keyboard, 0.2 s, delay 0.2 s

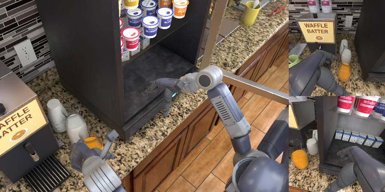R 58 787 618, -39 89 -25, -63 -6 78, 96, tips 15 -12 123, 21 106 124, 4 106 125, -13 107 122, -28 104 102. L -136 774 416, 23 81 54, 92 0 -39, 96, tips 15 12 123, 21 -106 124, 4 -106 125, -13 -107 122, -28 -104 102. Camera 1051, 2 77 64, 100 -2 0

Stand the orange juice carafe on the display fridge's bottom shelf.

R> a19 f12 s29 k4 e3 j6 L> a13 f15 s3 i7 q4 l2
